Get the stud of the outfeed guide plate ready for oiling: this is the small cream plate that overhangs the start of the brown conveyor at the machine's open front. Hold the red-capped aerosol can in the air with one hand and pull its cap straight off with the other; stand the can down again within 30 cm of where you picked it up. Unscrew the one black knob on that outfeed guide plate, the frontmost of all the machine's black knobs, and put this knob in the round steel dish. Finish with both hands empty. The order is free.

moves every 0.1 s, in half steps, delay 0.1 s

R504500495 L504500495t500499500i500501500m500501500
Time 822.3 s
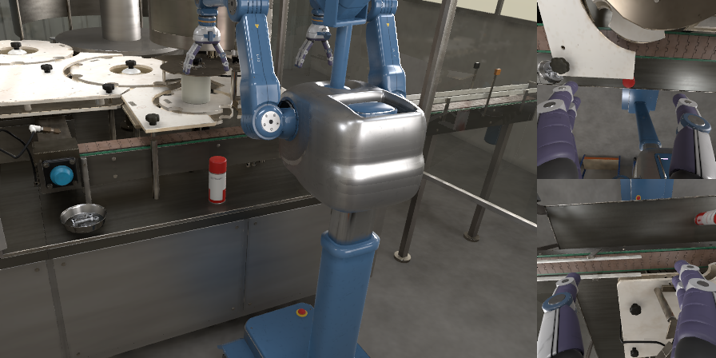C527 R556603708500600500411500454126t500425646i512574647m488574647e595538631 L456604657500600500589500546126t500575645i512426647m488426647e495538580

R502496496 L497498490500516500500t500488500i500512500m500512500
L486504481500540500500
L473510470500570500500t500489500i500511500m500511500
R501498494 L464516460500596500500t500492499i500511499m500510499
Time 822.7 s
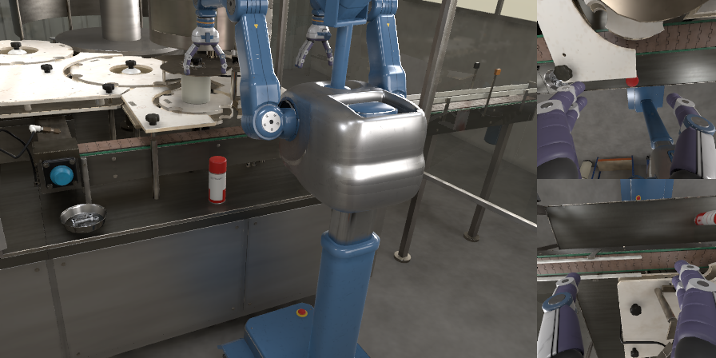C527 R556603709500600500411500454126t500425646i512574647m488574647e595538631 L454604655500600500596500528110t500565646i512437647m488437647e494538579

L459518453500612500500t500494500i500511500m500511500
L459520453500614500500t500494500i500511500m500511500
L458520459501614502500t500494500i500512500m500512500
L459522463501614502500t500493500i500512500m500512500
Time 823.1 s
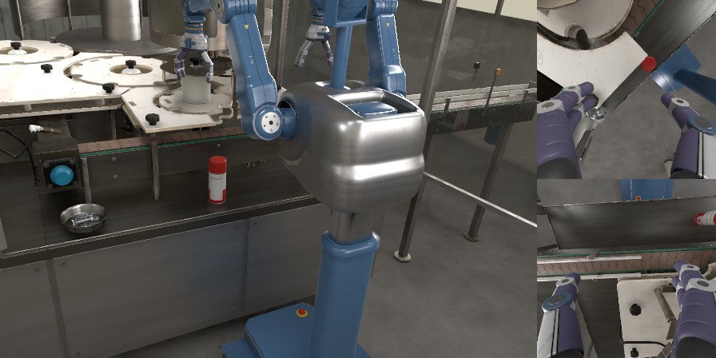C527 R556603708500600500411500454126t500425646i512574647m488574647e595538631 L444609646500600500582500443089t500556646i512450647m488450647e485538570

L455524466500618500500t500492500i500512500m500512500
L455524468498616501500t500492500i500505500m500505500
L455524471498616501500t500491500i500504500m500505500
L455526476500614500500t500491500m500502500
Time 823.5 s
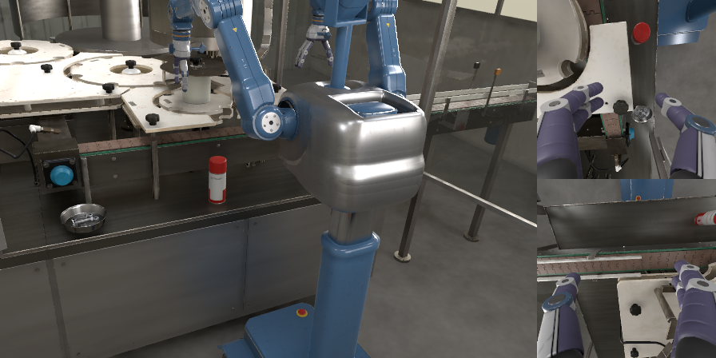C527 R556603708500600500411500454126t500425646i512574647m488574647e595538631 L434615640501600500513500401070t500547646i512460647m488460647e476540565

L454528477501616502500t500502500
L453528480501614502500t500489499i500512499m500512499
L453530482500616503500t500496500i500501500m500501500
L452532488498616501500t500484498i500510499m500510499
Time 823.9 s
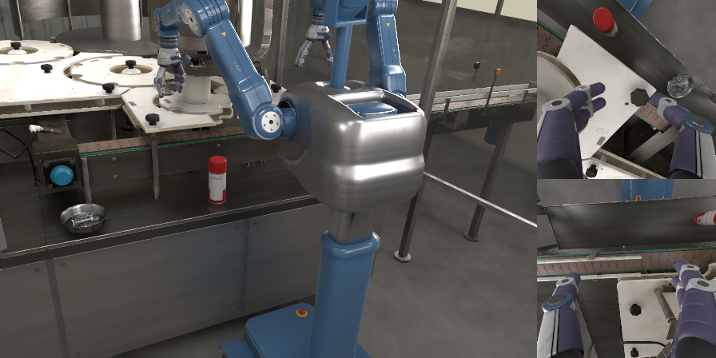C527 R556603708500600500411500454126t500425646i512574647m488574647e595538631 L425620637501600501443501418058t500541646i512466646m488466646e469543563

L451532491498614501500t500501500i500495500m500495500
L451532493501616502500t500502500
L457530492501604502500
L467522492501580502500
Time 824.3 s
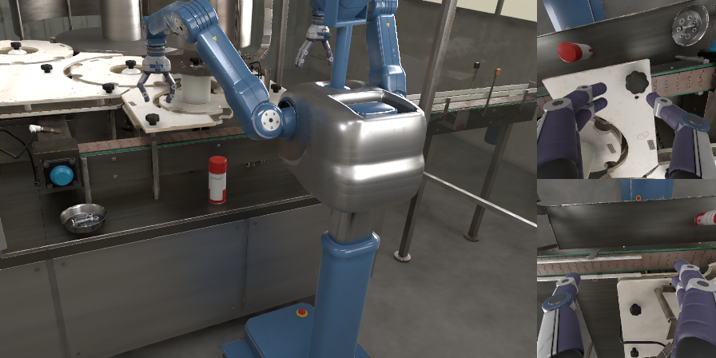C527 R556603708500600500411500454126t500425646i512574647m488574647e595538631 L414628637501600500400501494058t500538645i512463646m488463646e460550566

L480512492500552503500
L493504493498524501500
hold
hold
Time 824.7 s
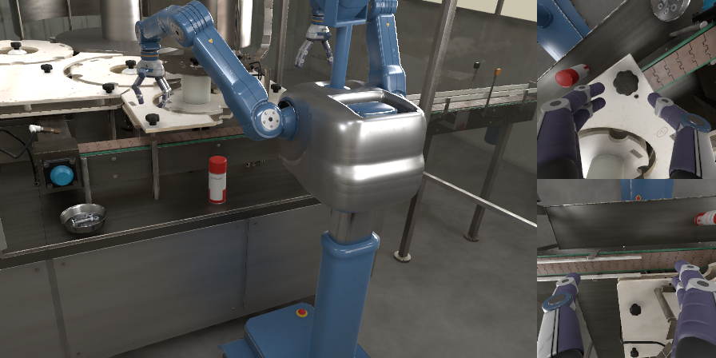C527 R556603708500600500411500454126t500425646i512574647m488574647e595538631 L411630637500600500402500518059t500539645i512462646m488462646e458552567

hold
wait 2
L503496490
hold
R502498496
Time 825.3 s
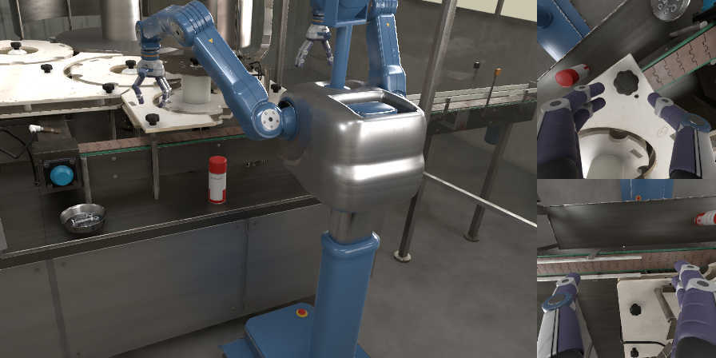C527 R556603708500600500411500454126t500425646i512574647m488574647e595538631 L411630636500600500402500518059t500539645i512462646m488462646e458552566

hold
hold
L501518492t500498500i500502500m500502500
L501536492t500493499i500505500m500505500
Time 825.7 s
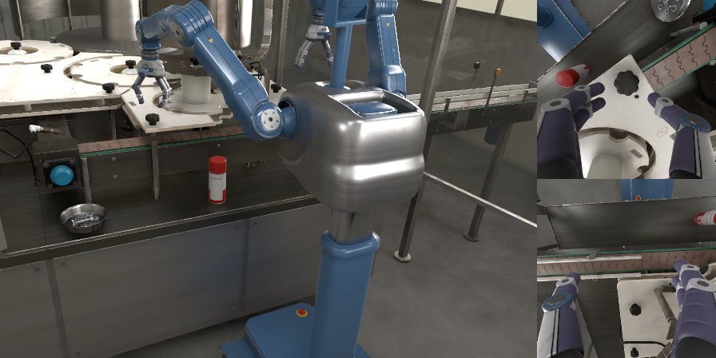C527 R556603708500600500411500454126t500425646i512574647m488574647e595538631 L411631636500600500402500518059t500539645i512462646m488462646e458552566

L501546492t500497500i500502500m500502500
L500542493t500501500i500500501m500500501
L500536493i500498500m500498500
L501530492i500499500
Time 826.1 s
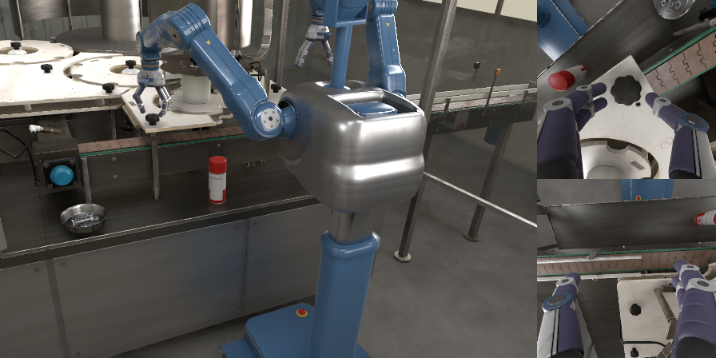C527 R556603708500600500411500454126t500425646i512574647m488574647e595538631 L411639636500600500402500517054t500536645i512464647m488464647e456554567

L501526492
L501524492501500502500
L501514492
hold
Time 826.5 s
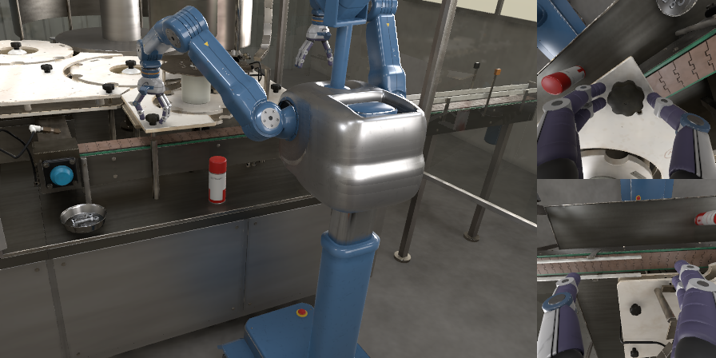C527 R556603708500600500411500454126t500425646i512574647m488574647e595538631 L411645636500600500402500518057t500538645i512464647m488463646e454556568

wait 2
Lt500495500i500505500m500505500
hold
Lt500495500i500505500m500505500
Lt500495500i500505500m500505500
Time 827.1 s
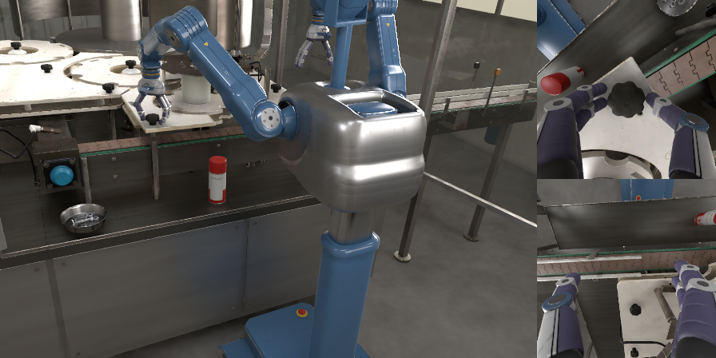C527 R556603708500600500411500454126t500425646i512574647m488574647e595538631 L411645636500600500402500518049t500534645i512467647m488467646e454556568

Lt500495500i500505500m500505500
Lt500495500i500505500m500505500
Lt500501500i500505500m500505500
Lt500501500i500500499m500505500
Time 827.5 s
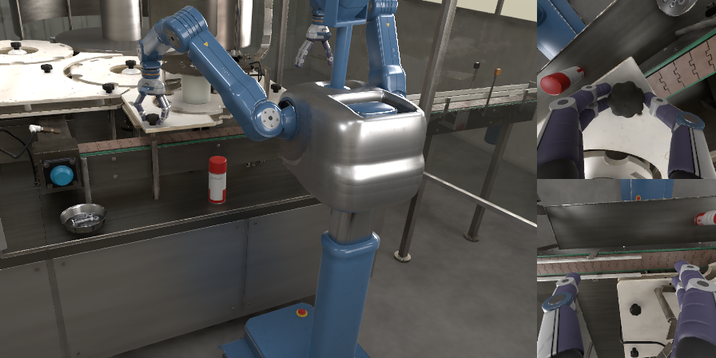C527 R556603708500600500411500454126t500425646i512574647m488574647e595538631 L411645636500600500402500518042t500530646i512471647m488471647e454556568

Lt500483495i500512497m500512497
Lt500465486i500525492m500524492
Lt500454475i500534486m500533485
Lt500457476i500534486
L501496492500490500500t500457476i500535485m500535485
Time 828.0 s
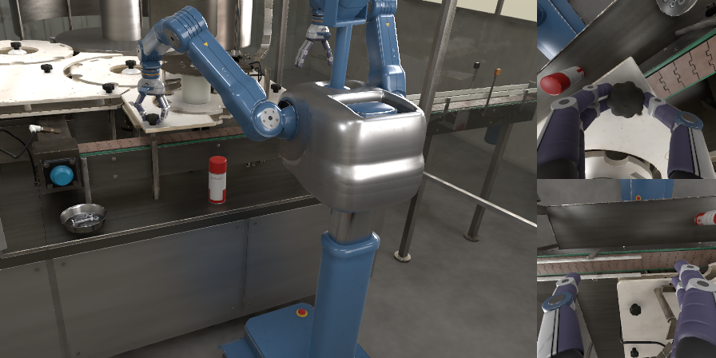C527 R555603708500600500411500454126t500425646i512574647m488574647e595538631 L411645636500600500402500518037t500528645i512473646m488474646e454556568

L503496493500476500500
L503496493500456500500
L503496493500436500500
L503496493500414500500
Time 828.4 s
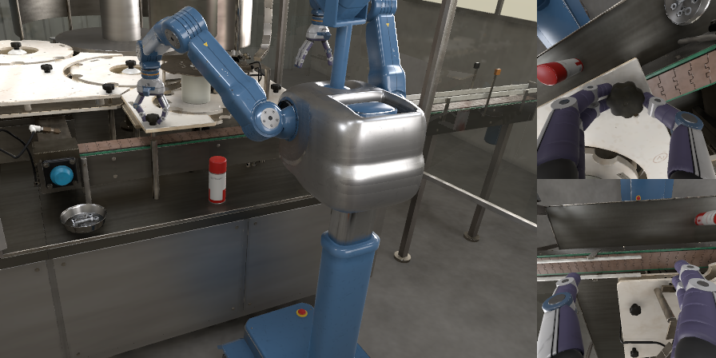C527 R556603708500600500411500454126t500425646i512574647m488574647e595538631 L411645636500600500400500497037t500527645i512473646m488474646e454556568

L503496493500398500500
L503496493500390500500
L503496493500386500500
L503496493500388500500
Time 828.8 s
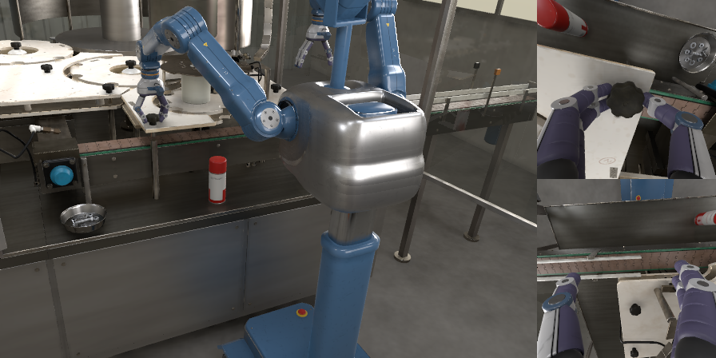C527 R556603708500600500411500454126t500425646i512574647m488574647e595538631 L411645636500600500433501426037t500527645i512473646m488474646e454556568

L504494495500386500500
L504494495500386500500
L504494495500386500500
L502494496500386500500
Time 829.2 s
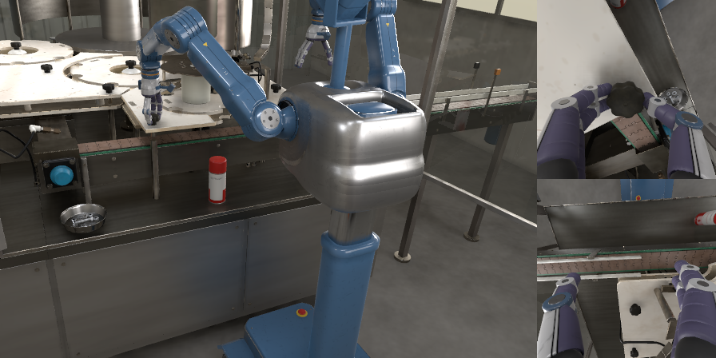C527 R555603708500600500411500454126t500425646i512574647m488574647e595538631 L411645636500600500506500400037t500528645i512473646m488474646e454556567

L502494496500384500500
L502494496500386500500
L501494494500388500500
L501494494500386500500
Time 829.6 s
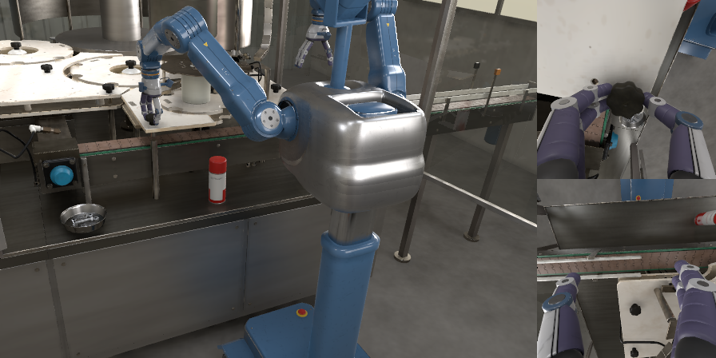C527 R556603708500600500411500454126t500425646i512574647m488574647e595538631 L411645636500600500576500435037t500528645i512473646m488474646e454556567

L499494496500384500500
L499494496500384500500
L499492496500386500500
L499492496500388500500
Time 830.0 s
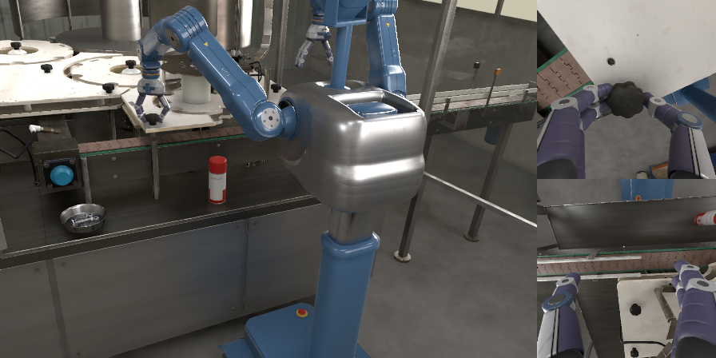C527 R556603708500600500411500454126t500425646i512574647m488574647e595538631 L411645636500600500599500510037t500528645i512473646m488474646e454556568

L498492494500388500500
L500492493500386500500
L500492493500386500500
L500492493500388500500
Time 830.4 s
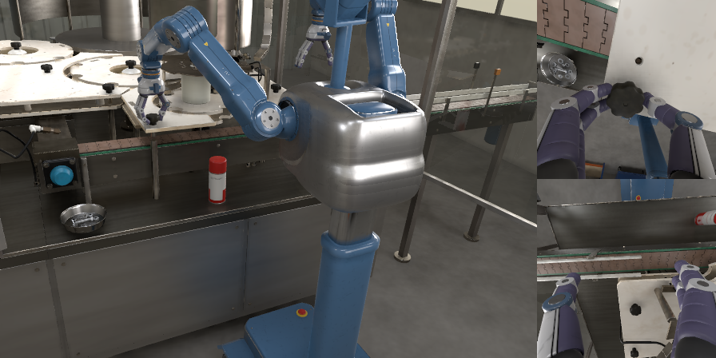C527 R556603709500600500411500454126t500425646i512574647m488574647e595538631 L411645636500600500569500572037t500527645i512473646m488474646e454556568

L500492493500388500500
L500492493500386500500
L500492493501388502500
L500492490501410502500
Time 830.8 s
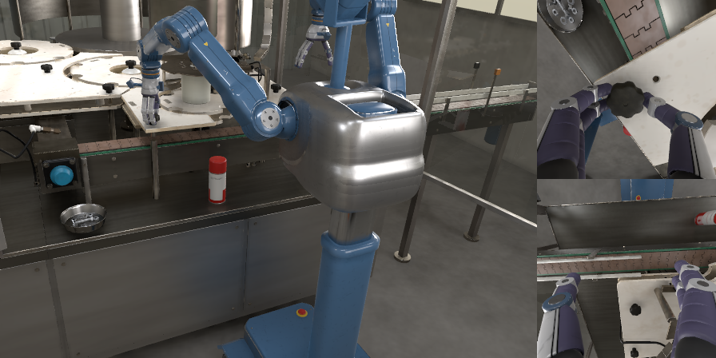C527 R556603708500600500411500454126t500425646i512574647m488574647e595538631 L411645636500600500497500600037t500527645i512473646m488474646e454556568

L500492490500454500500
hold
hold
Lt500466485i500527491m500527490
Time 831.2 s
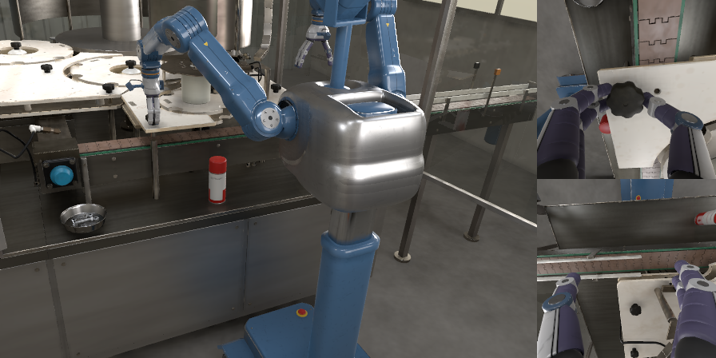C527 R556603709500600500411500454126t500425646i512574647m488574647e595538631 L411645636500600500467500594037t500528645i512473646m488474646e454556568

L501492492t500488497i500510498m500510498
Lt500501500i500499500m500499500
Lt500503500i500497500m500497500
Lt500505500i500495500m500495500
Lt500508500i500492500m500491500
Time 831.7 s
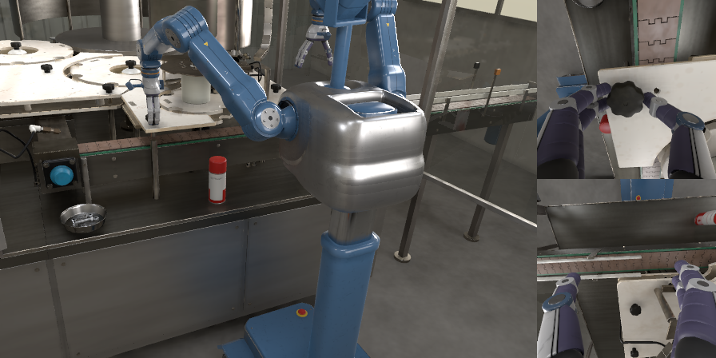C527 R556603708500600500411500454126t500425646i512574647m488574647e595538631 L411644636500600500467500595044t500531645i512470647m488470647e454555568

Lt500508500
L501498492t500505500m500495500
Li500498500
hold
L501498492500508500500
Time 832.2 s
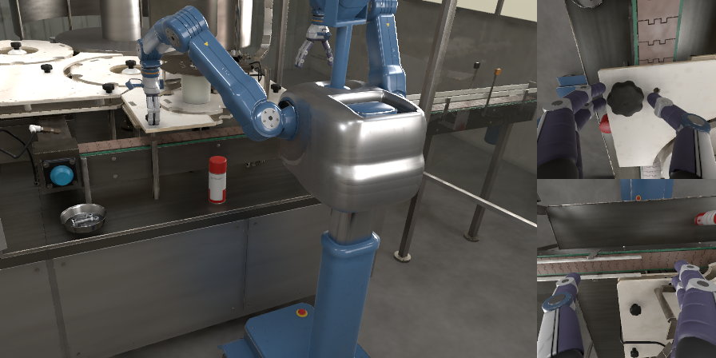C527 R556603708500600500411500454126t500425646i512574647m488574647e595538631 L411644636500600500467500595057t500538645i512464647m488463647e454555568

L501498492500550500500
L501498492500594500500
L501498492500620500500
L501498492501622502500
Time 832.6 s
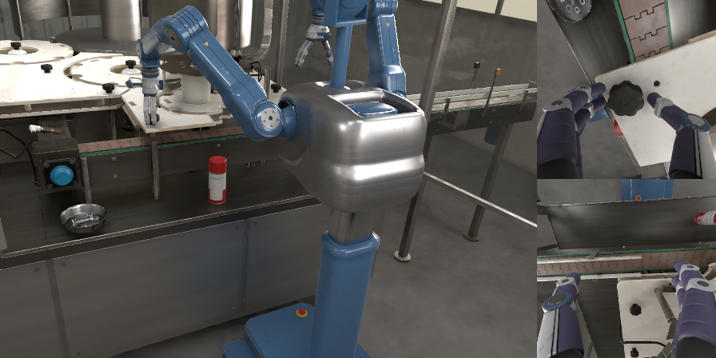C527 R556603708500600500411500454126t500425646i512574647m488574647e595538631 L411644636500600500502500600057t500538645i512464647m488463647e454556568

L501498492501624502500
L501498492500624500500
L503498493498626501500
L503498493500624500500
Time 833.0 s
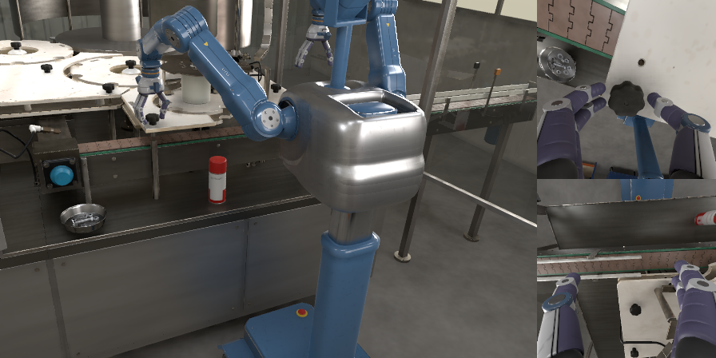C527 R556603708500600500411500454126t500425646i512574647m488574647e595538631 L411644636500600500585500553057t500538645i512464647m488463647e454556568

L501498492500624500500
L501498492500624500500
L501498492500626500500
L501498492500624500500
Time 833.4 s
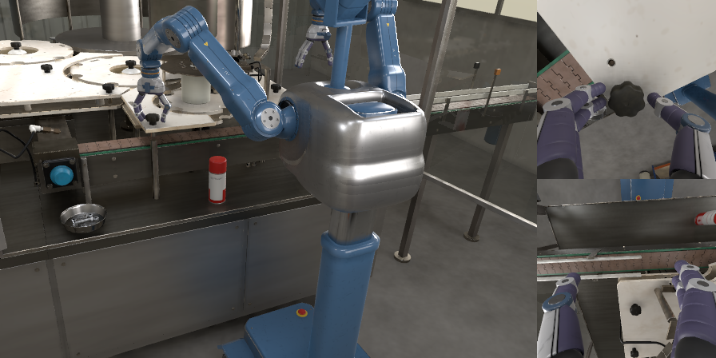C527 R556603708500600500411500454126t500425646i512574647m488574647e595538631 L411644636500600500597500477057t500538645i512464647m488463647e454556567

L501500492501624502500
L501500492501624502500
L501498492498624501500
L500496493498626501500
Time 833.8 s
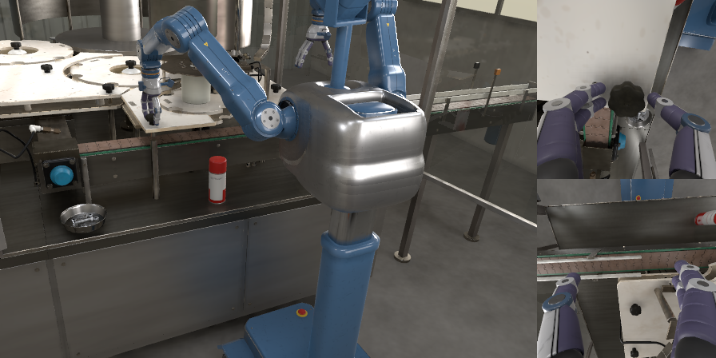C527 R556603708500600500411500454126t500425646i512574647m488574647e595538631 L411645636500600501533501405057t500538645i512464647m488463647e454556567

L501498494500624500500
L503498493500624500500
L501498492500624500500
L501498492498624501500
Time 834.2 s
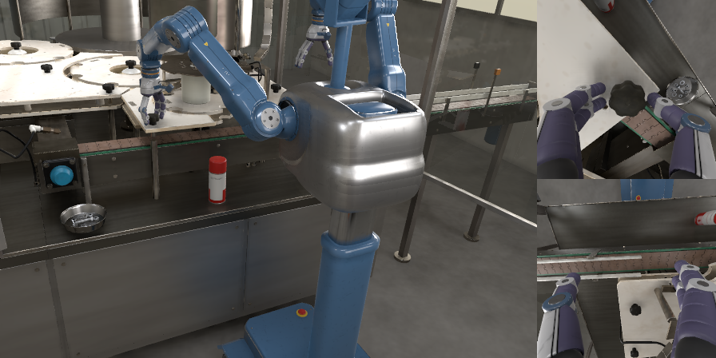C527 R556603708500600500411500454126t500425646i512574647m488574647e595538631 L411645636500600501456501410057t500538645i512464647m488463647e454556568

L501498492498626501500
L501498492500624500500
L501498492500622500500
L501498492501626502500
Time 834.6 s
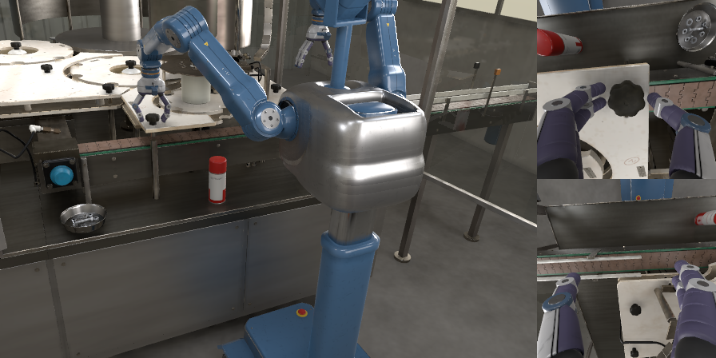C527 R556603708500600500411500454126t500425646i512574647m488574647e595538631 L411645636500600500402500478057t500538645i512464647m488463647e454556568

L501498492501624502500
L501498492500616500500
L501498492500574500500
hold
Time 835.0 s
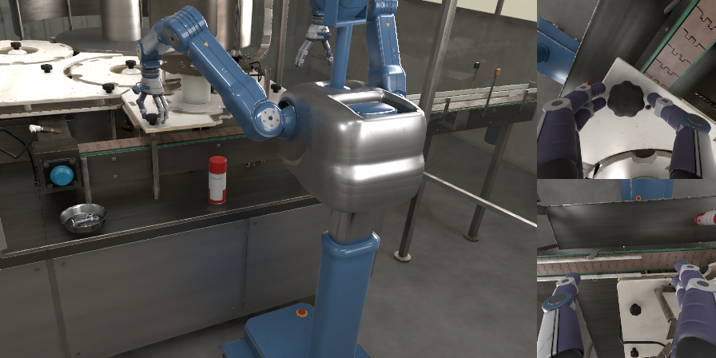C527 R556603708500600500411500454126t500425646i512574647m488574647e595538631 L411645636500600501426500567057t500538645i512464647m488463647e454556567

hold
hold
Lt500495501i500505500m500505500
L501498492498500501500
Lt500495500i500505500m500505500
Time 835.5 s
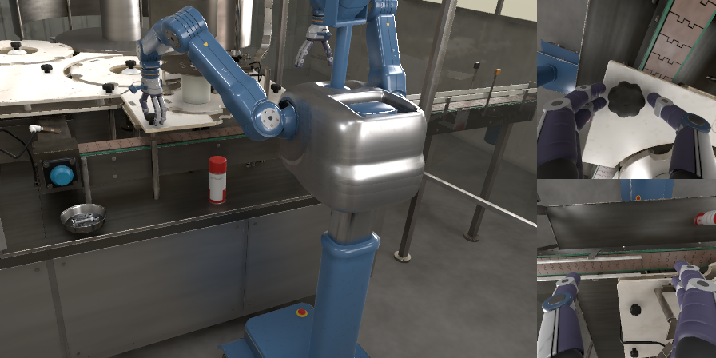C527 R556603708500600500411500454126t500425646i512574647m488574647e595538631 L411645636500600501429500571054t500536645i512465647m488465647e454556567

Lt500495500i500505500m500505500
Lt500494500i500505500m500505500
Li500505500m500506500
Lt500501500i500505500m500506500
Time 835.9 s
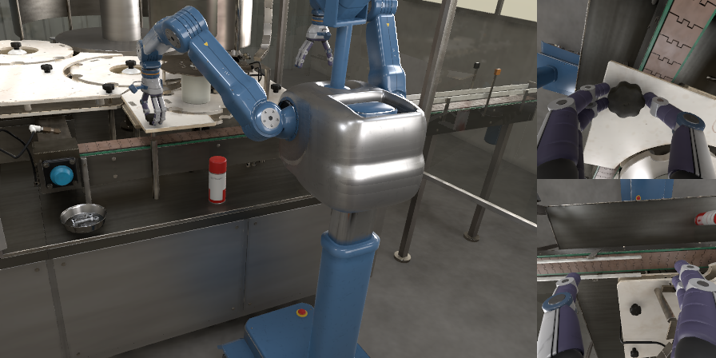C527 R556603708500600500411500454126t500425646i512574647m488574647e595538631 L411645636500600500430500571044t500531646i512470647m488470647e454556568

Lt500491497i500507498m500507498
Lt500473490i500520494m500520494
Lt500457479i500531488m500531487
L501498494500472500500t500455475i500533486m500534485
L503496493500424500500i500535486m500535485
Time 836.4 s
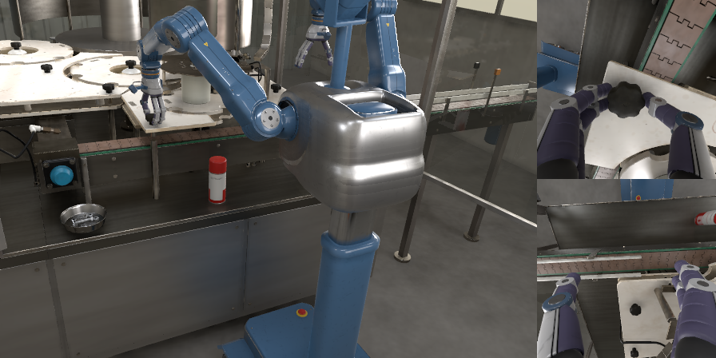C527 R556603708500600500411500454126t500425646i512574647m488574647e595538631 L411645636500600500429500570039t500529645i512473646m488473647e454556568

L501496492500388500500t500457476i500535485
L503496493500376500500
L504494492500374500500
L503494493500374500500
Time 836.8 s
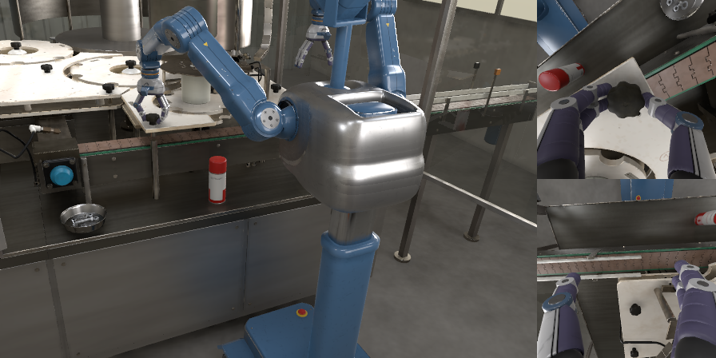C527 R556603708500600500411500454126t500425646i512574647m488574647e595538631 L411645636500600500400500490038t500528645i512473646m488473647e454556568

L503494493500372500500
L504494495501372502500
L504494495501372502500
L504494495500370500500
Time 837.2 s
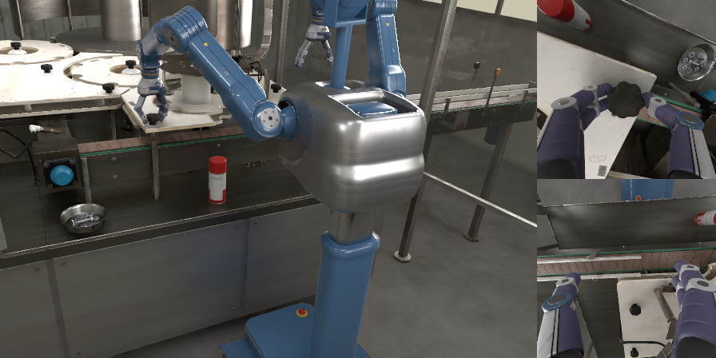C527 R556603708500600500411500454126t500425646i512574647m488574647e595538631 L411645636500600501446501416038t500528645i512473646m488473647e454556567

L502494496500372500500
L502494496500374500500
L501494494500372500500
L501494494500372500500
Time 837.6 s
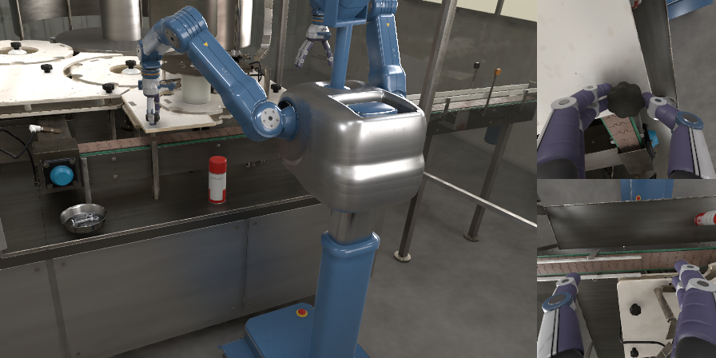C527 R556603708500600500411500454126t500425646i512574647m488574647e595538631 L411645636500600500521500402038t500528645i512473646m488473647e454556567

L499492496500372500500
L499492496500372500500
L499492496500372500500
L498492494500372500500
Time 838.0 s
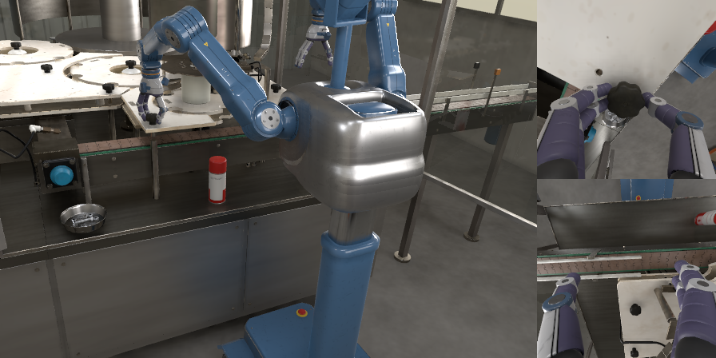C527 R556603708500600500411500454126t500425646i512574647m488574647e595538631 L411645636500600500594500467038t500528645i512473646m488473647e454556567

L498492494500374500500
L498492494500372500500
L500492493500372500500
L500492493500372500500
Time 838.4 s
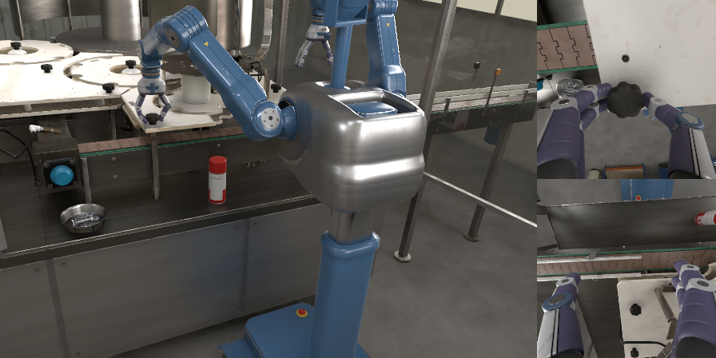C527 R556603708500600500411500454126t500425646i512574647m488574647e595538631 L411645636500600500585500553038t500528645i512473646m488473647e454556568

L500492493500374500500
L499492491500372500500
L500492490502374499500
L501490492502374499500
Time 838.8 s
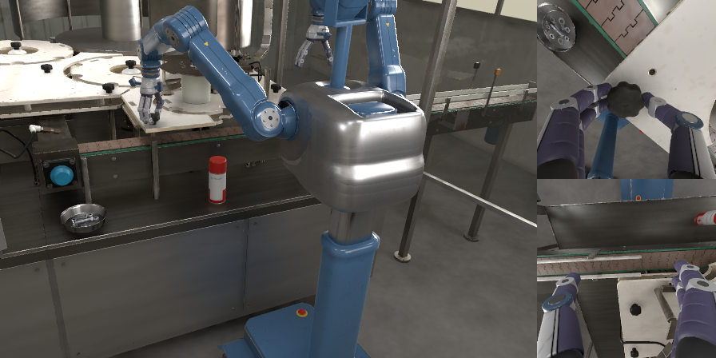C527 R556603709500600500411500454126t500425646i512574647m488574647e595538631 L411645636500600500523500597038t500528645i512473646m488473647e454556568

L501490492500400500500
L501492492501448502500
L501492492501484502500
hold
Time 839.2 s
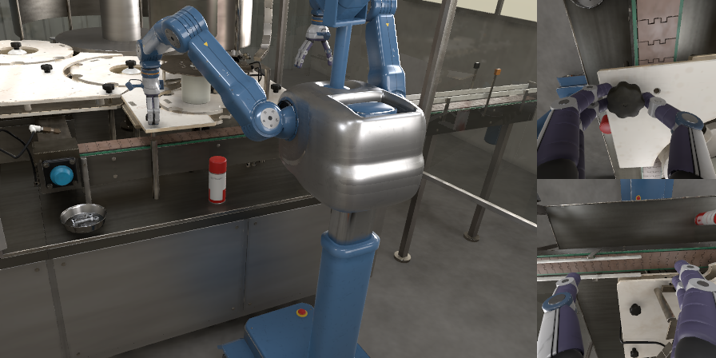C527 R556603708500600500411500454126t500425646i512574647m488574647e595538631 L411645636500600500468500595038t500528645i512473646m488472647e454556568

hold
Lt500476491i500519494m500519494
Lt500501500i500501500m500501500
Lt500502500i500498500m500498500
Lt500504500i500496500m500496500
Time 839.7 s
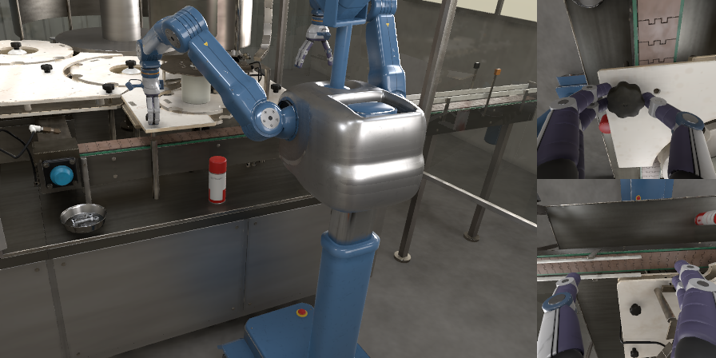C527 R556603708500600500411500454126t500425646i512574647m488574647e595538631 L411645636500600500467500594041t500530645i512471647m488471647e454556568

L503494490t500507500i500493500m500492500
Lt500508501i500492500m500492500
Lt500505501i500495500m500495500
hold
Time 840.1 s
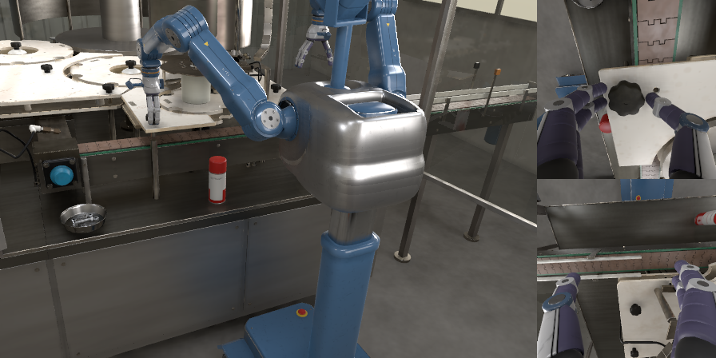C527 R556603708500600500411500454126t500425646i512574647m488574647e595538631 L411644636500600501467499594057t500537646i512464647m488463647e454555567

L501498492500526500500
L501498492500574500500m500501500
L501498492498610501500
L501500492498622501500
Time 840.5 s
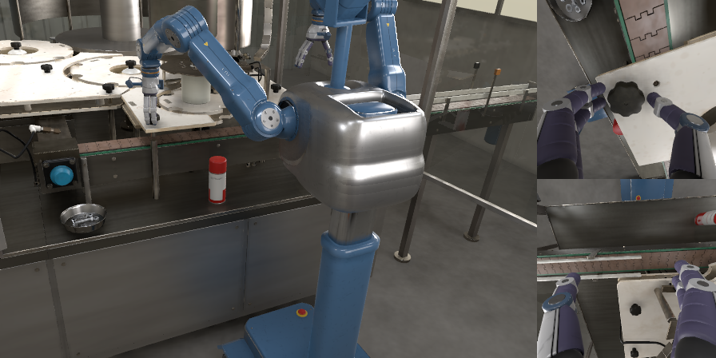C527 R556603708500600500411500454126t500425646i512574647m488574647e595538631 L411644636500600500511499599057t500538646i512463647m488463647e454555567

L503498493500626500500
L503498493500626500500
L501498492500626500500
L501498492500624500500
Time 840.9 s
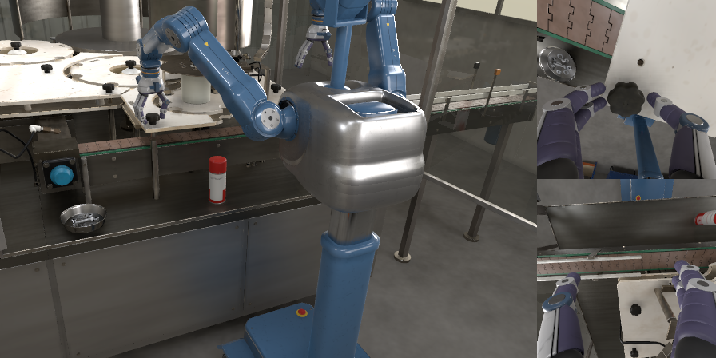C527 R556603708500600500411500454126t500425646i512574647m488574647e595538631 L411644636500600500584500554057t500538646i512463647m488463647e454555568

L501498492500626500500
L501498492501626502500
L501498492501626502500
L501498492500624500500
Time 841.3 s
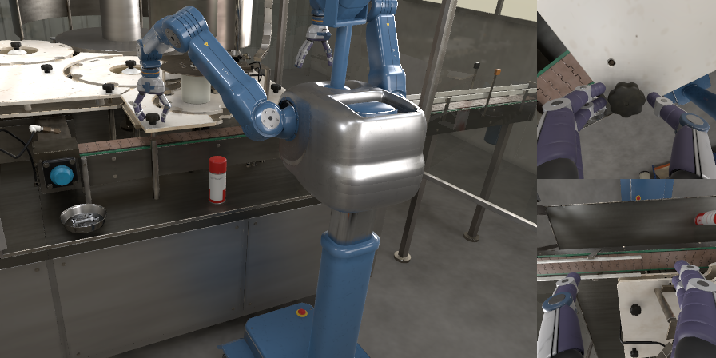C527 R556603708500600500411500454126t500425646i512574647m488574647e595538631 L411644636500600501594500466057t500538646i512463647m488463647e454555567

L501498492498622501500
L500498493498624501500
L501498494500626500500
L503498493500624500500
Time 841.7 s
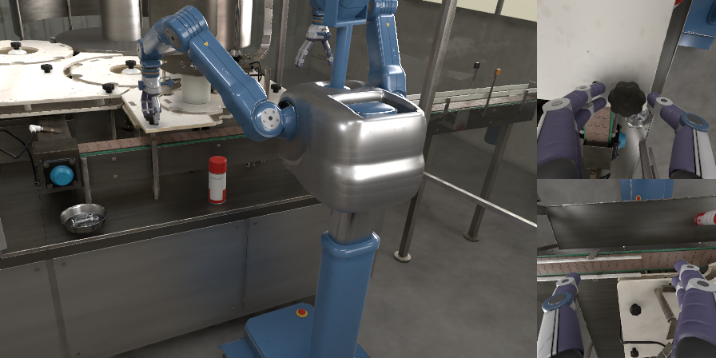C527 R556603708500600500411500454126t500425646i512574647m488574647e595538631 L411644636500600500532500405057t500538646i512463647m488463647e454556568

L501498492500624500500
L500498490500626500500
L501498492500626500500
L501498492500624503500
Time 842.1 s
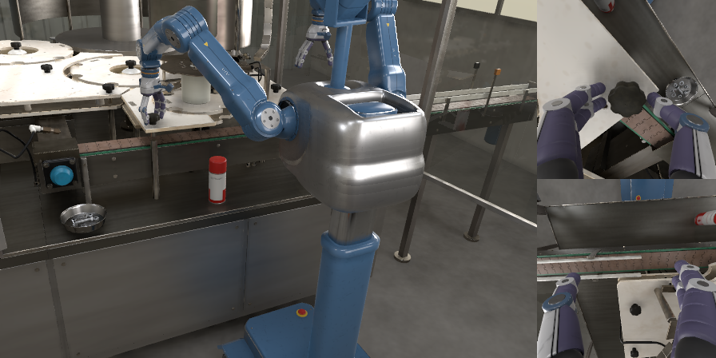C527 R556603708500600500411500454126t500425646i512574647m488574647e595538631 L411644636501600501457501410057t500538646i512463647m488463647e454556567

L501498492500626503500
L501498492500626500500
L503498493500624500500
L501500492500622500500
